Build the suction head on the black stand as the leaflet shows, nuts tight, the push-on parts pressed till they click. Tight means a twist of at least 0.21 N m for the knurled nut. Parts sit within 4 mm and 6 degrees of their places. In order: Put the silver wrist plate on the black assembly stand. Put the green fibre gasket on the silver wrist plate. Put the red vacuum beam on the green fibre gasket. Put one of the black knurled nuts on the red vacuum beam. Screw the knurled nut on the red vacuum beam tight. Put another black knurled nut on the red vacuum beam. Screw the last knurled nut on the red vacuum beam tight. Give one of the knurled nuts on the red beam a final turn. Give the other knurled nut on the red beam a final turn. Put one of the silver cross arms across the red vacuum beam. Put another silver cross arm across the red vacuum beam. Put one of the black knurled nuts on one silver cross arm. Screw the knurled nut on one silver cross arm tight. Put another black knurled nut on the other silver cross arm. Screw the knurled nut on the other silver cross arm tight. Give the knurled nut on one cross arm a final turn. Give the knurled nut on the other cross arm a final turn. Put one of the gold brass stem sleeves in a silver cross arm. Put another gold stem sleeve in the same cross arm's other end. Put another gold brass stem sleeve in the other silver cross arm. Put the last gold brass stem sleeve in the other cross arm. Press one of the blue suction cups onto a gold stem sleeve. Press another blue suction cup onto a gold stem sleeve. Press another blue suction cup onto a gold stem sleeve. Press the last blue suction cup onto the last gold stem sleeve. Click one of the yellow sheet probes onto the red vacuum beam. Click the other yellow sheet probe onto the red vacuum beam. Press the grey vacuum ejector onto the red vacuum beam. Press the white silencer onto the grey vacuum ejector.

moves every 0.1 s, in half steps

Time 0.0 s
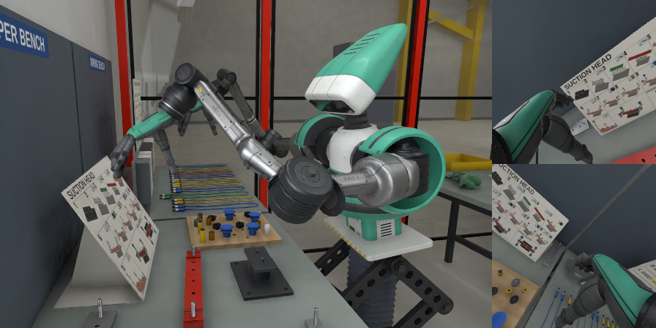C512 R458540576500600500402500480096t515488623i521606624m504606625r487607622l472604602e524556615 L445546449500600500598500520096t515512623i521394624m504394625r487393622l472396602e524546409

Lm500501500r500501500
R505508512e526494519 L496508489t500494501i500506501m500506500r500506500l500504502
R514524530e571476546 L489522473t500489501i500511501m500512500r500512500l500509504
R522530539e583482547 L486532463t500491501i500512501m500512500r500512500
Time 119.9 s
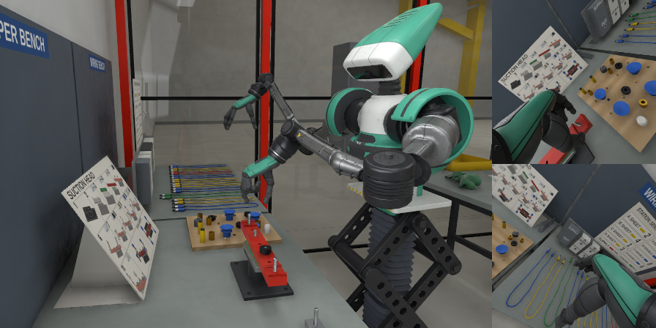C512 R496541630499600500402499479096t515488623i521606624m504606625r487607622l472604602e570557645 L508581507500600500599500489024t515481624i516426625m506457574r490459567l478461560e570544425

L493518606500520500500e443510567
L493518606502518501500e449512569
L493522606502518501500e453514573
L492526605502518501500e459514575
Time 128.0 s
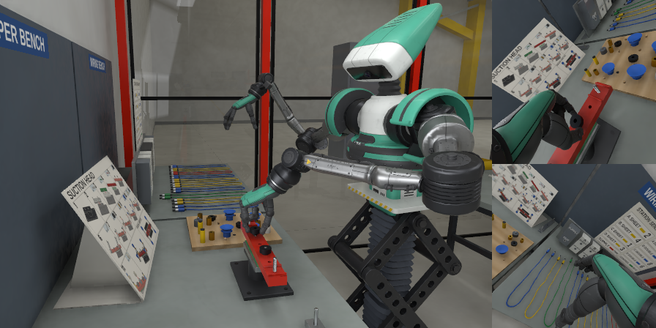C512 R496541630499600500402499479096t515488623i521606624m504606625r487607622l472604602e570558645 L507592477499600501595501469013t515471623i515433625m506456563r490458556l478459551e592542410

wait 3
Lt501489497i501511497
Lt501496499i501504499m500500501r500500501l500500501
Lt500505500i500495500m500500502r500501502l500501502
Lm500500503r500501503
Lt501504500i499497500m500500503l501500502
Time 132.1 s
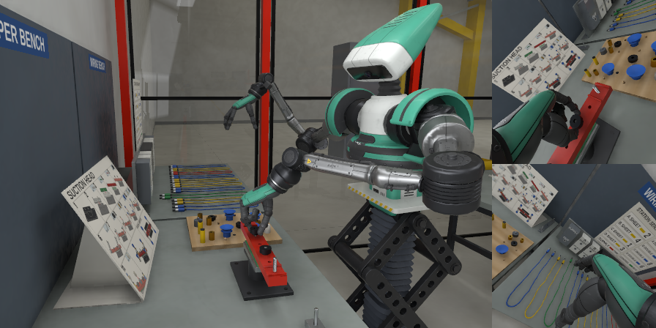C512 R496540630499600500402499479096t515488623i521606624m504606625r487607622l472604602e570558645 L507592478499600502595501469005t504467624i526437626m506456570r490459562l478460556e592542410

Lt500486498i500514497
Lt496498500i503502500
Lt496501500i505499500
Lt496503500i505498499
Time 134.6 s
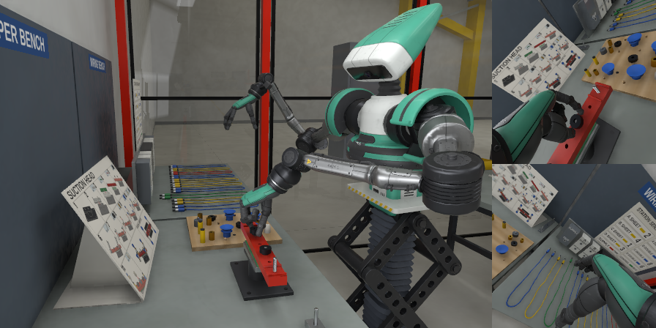C512 R496541630499600500402499479096t515488623i521606624m504606625r487607622l472604602e570558645 L507592478499600501595501469005t497466624i533437626m506456570r490459562l478460556e592542410

Lt511509500i488492500
Lt517508500i484493500
Lt514504499i487497499
L500500500t508497499i493504499
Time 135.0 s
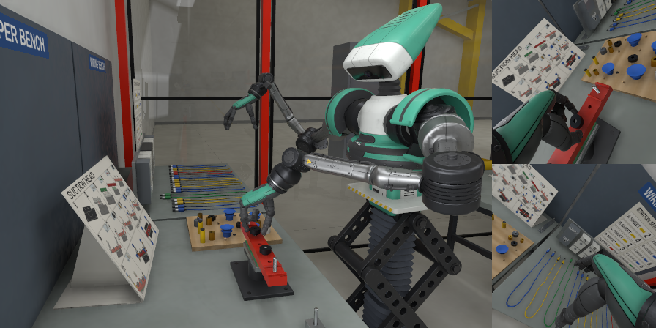C512 R496541630499600500402499479096t515488623i521606624m504606625r487607622l472604602e570558645 L507592478499600502595501469018t514475624i517428625m506456570r490459562l478460556e592542410

Lt503490498i499510498
Lt501486498i501514498
Lt498489498i502513498
Lt498489497
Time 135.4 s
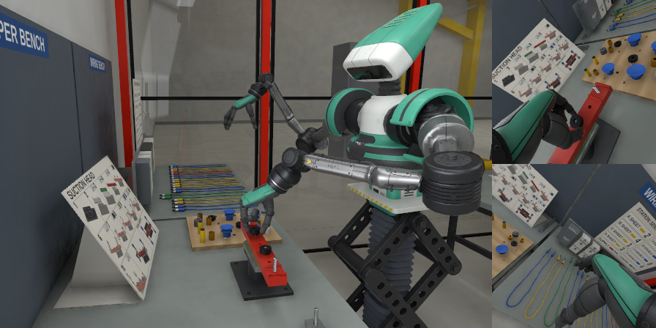C512 R496540630499600500402499479096t515488623i521606624m504606625r487607622l472604602e570558645 L507592478499600502595501469012t515471624i515432625m506456570r490459562l478460556e592542410

Lt497489497i504513497
Lt496488497i505513496
Lt495487497i505513496
Lt496485497i505514496
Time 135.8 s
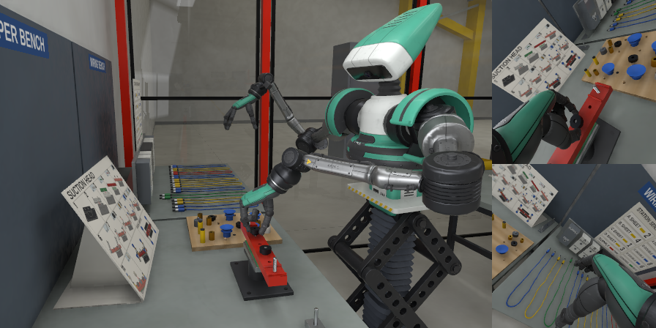C512 R496541630499600500402499479096t515488623i521606624m504606625r487607622l472604602e570558645 L507592478499600502595501469010t509470623i521434625m506456570r490459562l478460556e592542410

Lt497484498i504515497
Lt498484498i502515497
Li500515497
Lt496498499i503503499
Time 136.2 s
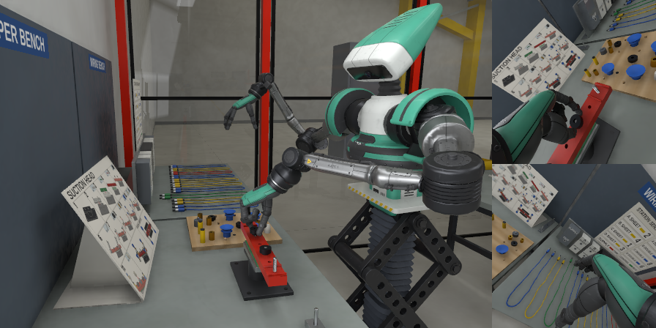C512 R496541630499600500402499479096t515488623i521606624m504606625r487607622l472604602e570558645 L507592478499600502595501469002t501465624i530439626m506456570r490459562l478460556e592542410

Lt496501500i504499499
Lt496503500
Lt500505500i499495500
Lt508508500i492492500
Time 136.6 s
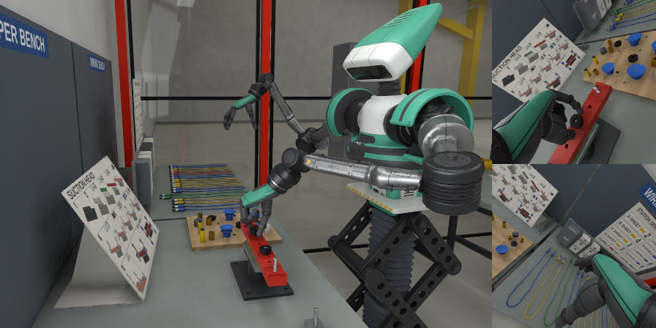C512 R496541630499600500402499479096t515488623i521606624m504606625r487607622l472604602e570558645 L507592477499600501595501469008t498469623i531435625m506456570r490459562l478460556e592542410

Lt516508500i486492500
Lt517506500i485495500
Lt511500499i491501500
Lt505493498i497508499
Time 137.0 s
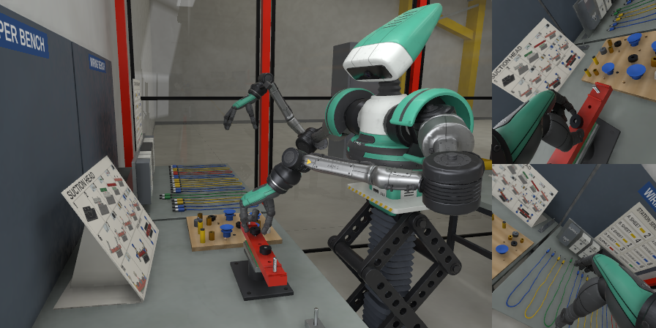C512 R496541630499600500402499479096t515488623i521606624m504606625r487607622l472604602e570558645 L507592478499600501595501469018t516475623i515429625m506456570r490459562l478460556e592542410

Lt501487498i500513498
Lt498488498i502513498
Lt497489498
Lt497489497i503512497
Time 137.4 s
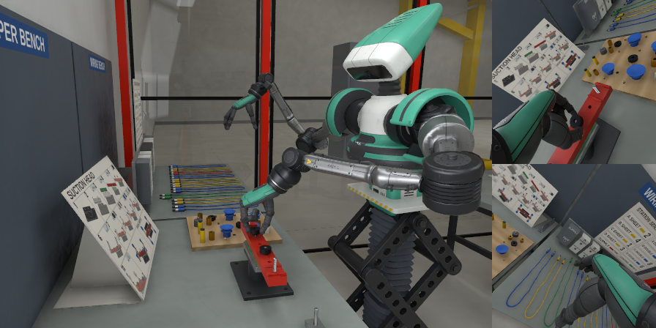C512 R496541630499600500402499479096t515488623i521606624m504606625r487607622l472604602e570558645 L507592478499600502595501469011t515470623i516433626m506456570r490459562l478460556e592542410

Lt496489497i503512496
Lt496488497i505513496
Lt496486497i505513496
Lt496485498i504514497
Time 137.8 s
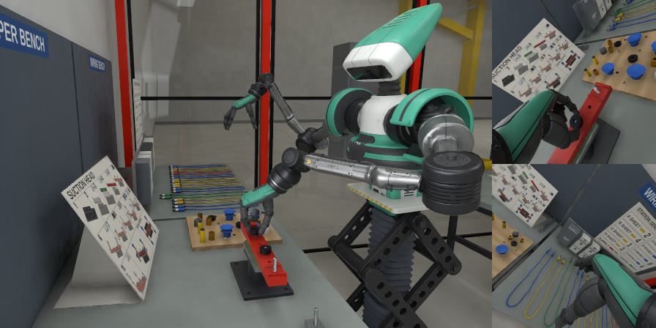C512 R496541630499600500402499479096t515488623i521606624m504606625r487607622l472604602e570558645 L507592478499600502595501469008t508469623i523435625m506456570r490459562l478460556e592542410

Lt498485498i503514497
Lt500485498i501514497
Lt496498500i503503500
Lt496501500i504499500
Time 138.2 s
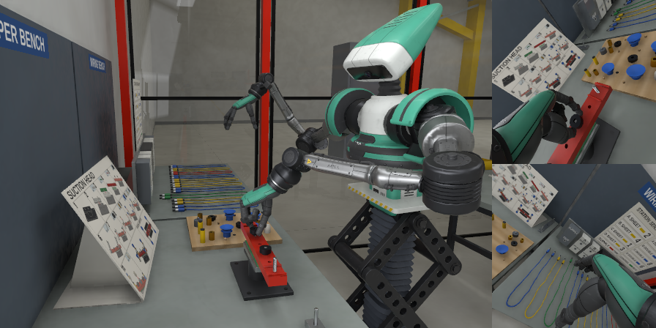C512 R496541630499600500402499479096t515488623i521606624m504606625r487607622l472604602e570558645 L507592478499600501595501469003t500465624i530439625m506456570r490459562l478460556e592542410

Lt495503500i504497500
Lt498504500i502496500
Lt505507500i495493500
Lt513508500i487492500
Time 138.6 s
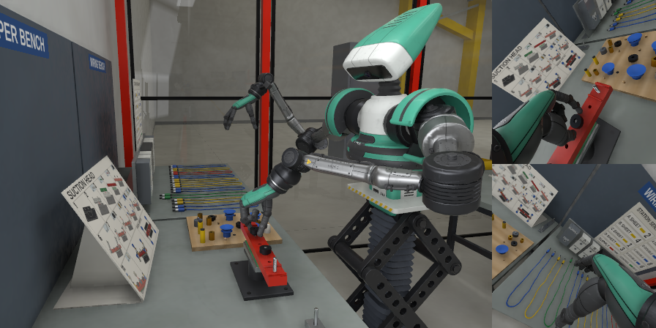C512 R496541630499600500402499479096t515488623i521606624m504606625r487607622l472604602e570558645 L507592477499600501595501469011t501470624i529432625m506456570r490459562l478460556e592542410

Lt517507500i484494500
Lt513503500i488499500
Lt507496499i495505499
Lt503489498i500511498
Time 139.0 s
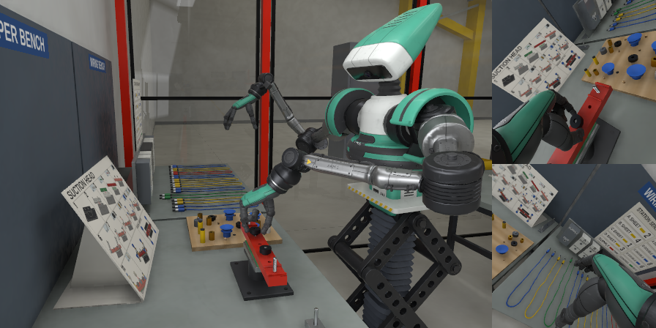C512 R496541630499600500402499479096t515488623i521606624m504606625r487607622l472604602e570558645 L507592477499600502595501469014t517472623i515432625m506456570r490459562l478460556e592542410

Lt501486497i502514497
Lt497489498
hold
Lt496489497i503512497
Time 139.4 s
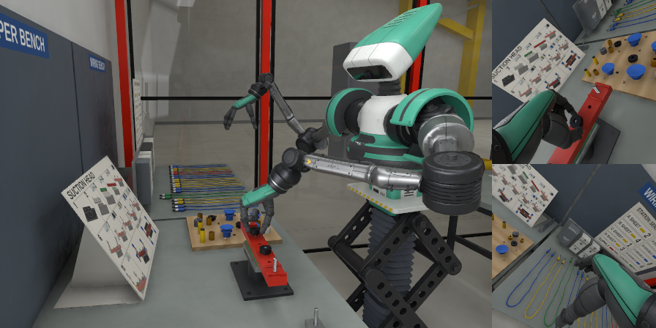C512 R496541630499600500402499479096t515488623i521606624m504606625r487607622l472604602e570558645 L507592478499600502595501469011t515470624i516433625m506456570r490459562l478460556e592542410

Lt496488497i505512497
Lt495487497i505513497
Lt496486498i505514497
Lt497485498i504514497
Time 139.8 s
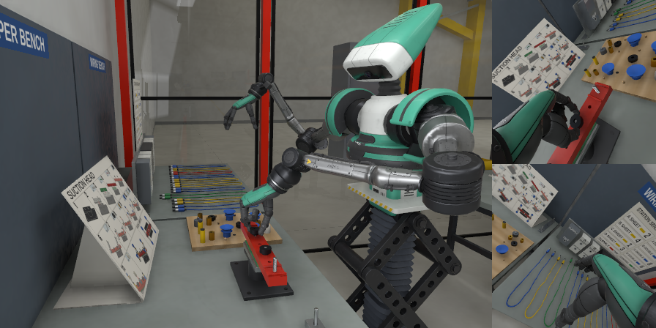C512 R496541630499600500402499479096t515488623i521606624m504606625r487607622l472604602e570558645 L507592478499600502595501469007t507468624i525436625m506456570r490459562l478460556e592542410

Lt499485498i502514497
Lt501485497i499514496
Lt496499500i503501500
Lt494502500i504498500
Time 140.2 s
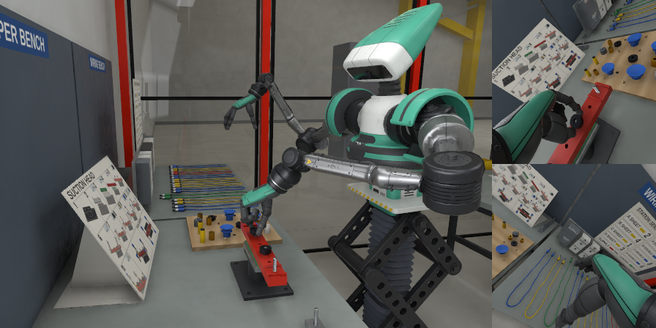C512 R496541630499600500402499479096t515488623i521606624m504606625r487607622l472604602e570558645 L507592478499600501595501469003t500465624i531439625m506456570r490459562l478460556e592542410

Lt496503500i503497500
Lt502506500i498494500
Lt510508500i490492500
Lt516508500i485492500
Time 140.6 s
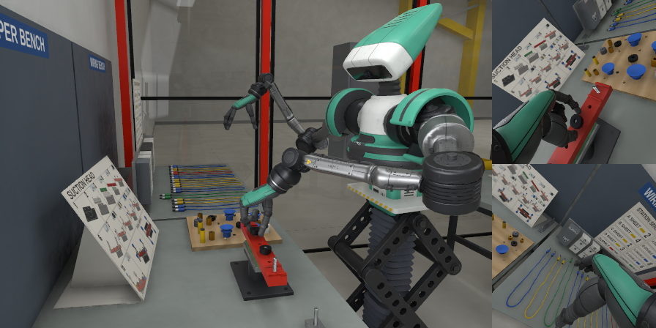C512 R496541630499600500402499479096t515488623i521606624m504606625r487607622l472604602e570558645 L507592477499600502595501469014t505472624i525431626m506456570r490459562l478460556e592542410

Lt515506500i486495500
Lt509499499i492502499
Lt504491498i498509498
Lt501486497i501514498
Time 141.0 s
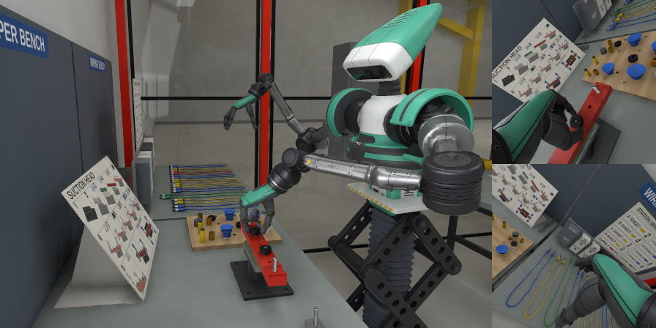C512 R496541630499600500402499479096t515488623i521606624m504606625r487607622l472604602e570558645 L507592478499600502595501469014t516472623i515431625m506456570r490459562l478460556e592542410

Lt498488498i502513498
hold
Lt497489497i503512497
Lt496488497i504512497
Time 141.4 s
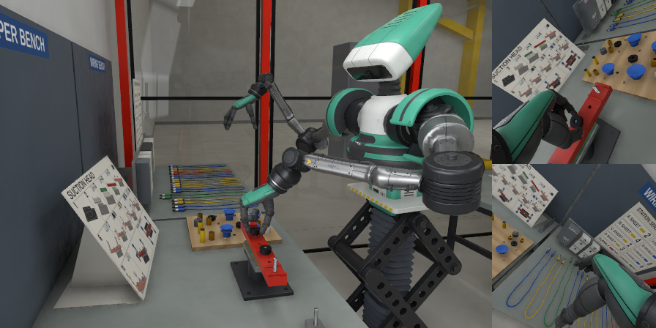C512 R496541630499600500402499479096t515488623i521606624m504606625r487607622l472604602e570558645 L507592478499600502595501469011t515471624i516433625m506456570r490459562l478460556e592542410

Lt495487497i505513497
Lt495486497i505514496
Lt496485497i504515496
Lt498484497i502515496
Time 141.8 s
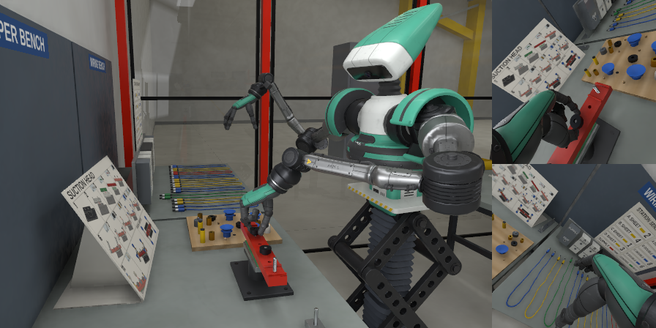C512 R496541630499600500402499479096t515488623i521606624m504606625r487607622l472604602e570558645 L507592478499600502595501469007t505468624i526436625m506456570r490459562l478460556e592542410

Lt500484498i500515497
Lt496497500i503503500
Lt496500500i504500500
Lt496502500i504498500
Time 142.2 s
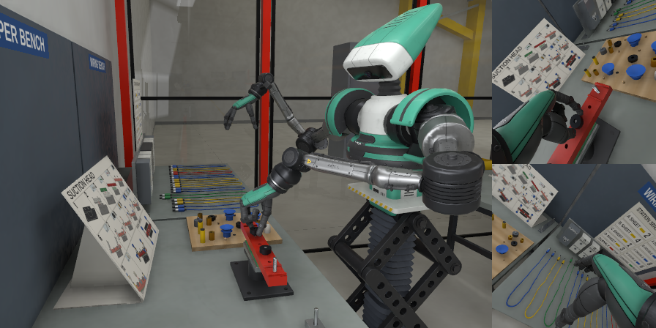C512 R496541630499600500402499479096t515488623i521606624m504606625r487607622l472604602e570558645 L507592478499600501595501469004t499466624i532438626m506456570r490459562l478460556e592542410

Lt499504500i500496500
Lt506507500i493493500
Lt514509500i486492500
Lt517507500i484494500
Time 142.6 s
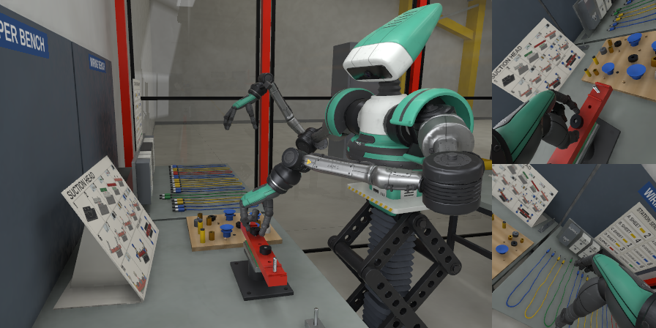C512 R496541630499600500402499479096t515488623i521606624m504606625r487607622l472604602e570558645 L507592477499600501595501469016t508474624i522430626m506456570r490459562l478460556e592542410

L500500500t512502499i490499499
Lt506494499i496506499
Lt502488498i501512498
Lt501486498i502514498
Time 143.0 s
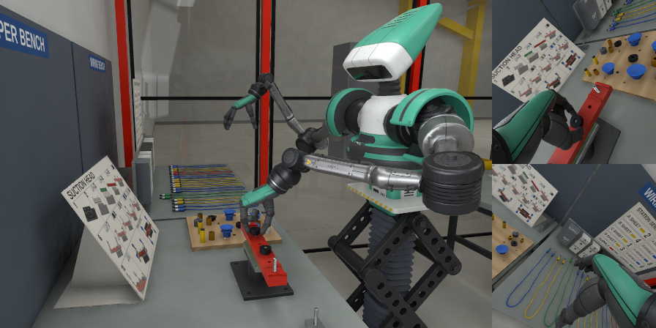C512 R496541630499600500402499479096t515488623i521606624m504606625r487607622l472604602e570558645 L507592477499600501595501469012t517471623i515433625m506456570r490459562l478460556e592542410

Lt498489497i502512497
Lt497489497
Lt496488497i504512497
Lt495488497i505513497
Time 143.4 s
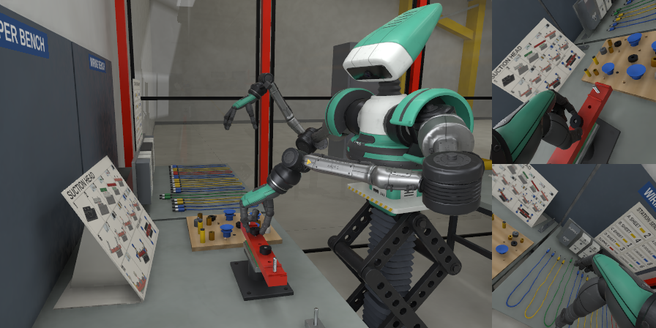C512 R496541630499600500402499479096t515488623i521606624m504606625r487607622l472604602e570558645 L507592478499600502595501469011t512471623i518433625m506456570r490459562l478460556e592542410

Lt495486497i505513496
Lt496486497i504514496
Lt498485498i503514497
Lt500485498i501514497
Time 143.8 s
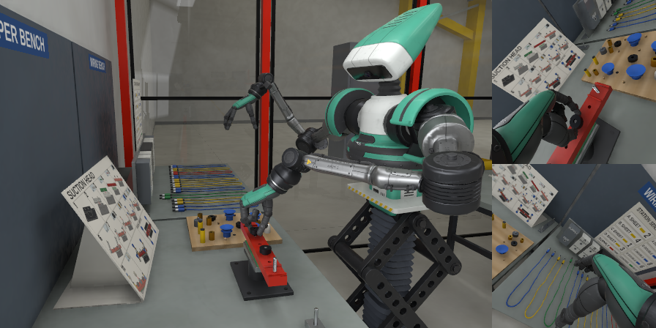C512 R496541630499600500402499479096t515488623i521606624m504606625r487607622l472604602e570558645 L507592478499600502595501469004t503466623i527438625m506456570r490459562l478460556e592542410

Li499513497
Lt496500500i504500500
Lt495503500i505498500
Lt496504500i503496500
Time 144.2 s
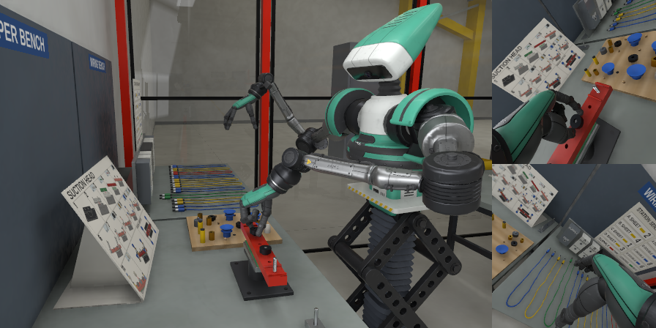C512 R496541630499600500402499479096t515488623i521606624m504606625r487607622l472604602e570558645 L507592477499600501595501469003t499465623i531438625m506456570r490459562l478460556e592542410

Lt503507500i497493500
Lt512509500i489492500
Lt517508500i484493500
Lt514504500i487497500
